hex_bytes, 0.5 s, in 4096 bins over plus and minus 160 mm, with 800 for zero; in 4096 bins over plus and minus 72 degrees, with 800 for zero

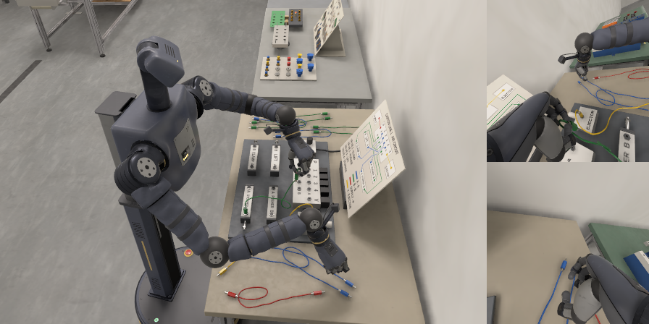R 249 1185 813, 0 98 21, 68 16 -72, 13, tips 17 27 107, 18 67 108, 6 44 74, -10 40 66, -21 39 60. L 156 1045 1108, -8 98 -20, -63 11 77, 0, tips 18 -37 105, 19 -55 107, 6 -45 63, -10 -43 56, -22 -41 51. Base. Camera 1250, -3 66 75, 100 4 0

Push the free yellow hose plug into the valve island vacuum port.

43644F91D77165B898DD880080080080080080080080080080080080080080080043BA96ACD7BF77C812FFB800800800800800800800800800800800800800800800800800800
